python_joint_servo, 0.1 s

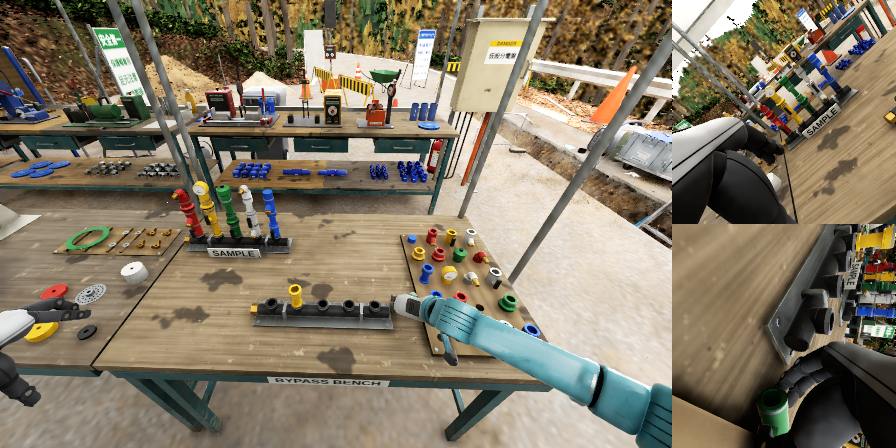R joints 25 46 -49 100 10 -42 -15, 509 -283 11, 51 -47 -72, 55 82 -15, 43, tips 15 16 124, 24 76 125, 7 72 125. L joints 102 111 -110 139 46 -38 41, 373 389 229, 26 -2 -97, -96 10 -26, 96, tips 15 12 123, 21 -106 124, 4 -106 125. Torso joints 366. Base. Head -8 38. Camera 134 -12 619, 78 -11 -61, -14 -99 0
right.servo_j([0.433, 0.808, -0.859, 1.746, 0.178, -0.731, -0.266])
right.gripper.move(0.043)
right.move_thumb(0.015, 0.016, 0.124)
right.move_index(0.024, 0.076, 0.125)
right.move_middle(0.007, 0.072, 0.125)
left.servo_j([1.776, 1.930, -1.922, 2.432, 0.810, -0.664, 0.717])
left.gripper.move(0.096)
left.move_thumb(0.015, 0.012, 0.123)
left.move_index(0.021, -0.106, 0.124)
left.move_middle(0.004, -0.106, 0.125)
torso.move(0.366)
base.move(0.000, 0.000, 0.000)
head.move(-0.139, 0.661)

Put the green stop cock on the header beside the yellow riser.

right.servo_j([0.452, 0.839, -0.853, 1.810, 0.216, -0.782, -0.272])
right.gripper.move(0.028)
right.move_thumb(0.016, 0.030, 0.122)
right.move_index(0.023, 0.068, 0.124)
right.move_middle(0.007, 0.066, 0.123)
head.move(-0.138, 0.661)
